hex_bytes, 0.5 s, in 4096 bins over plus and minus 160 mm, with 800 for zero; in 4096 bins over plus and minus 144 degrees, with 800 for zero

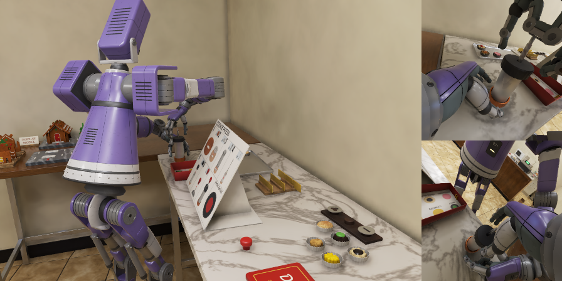R -182 419 1682, 0 100 0, -79 0 -61, 70, tips 15 4 124, 23 89 125, 7 89 126, -10 40 66. L -184 531 1706, 9 65 -76, -99 0 -12, 50, tips 15 -2 124, 15 -91 126, 6 -44 74, -10 -40 66. Base. Camera 559, -1 26 96, 100 4 0

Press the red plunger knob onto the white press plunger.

7FF7FF6098008014E34678008008008008008008008008008008008009767FB586800800800792800800800800800800800800800800800800800800800
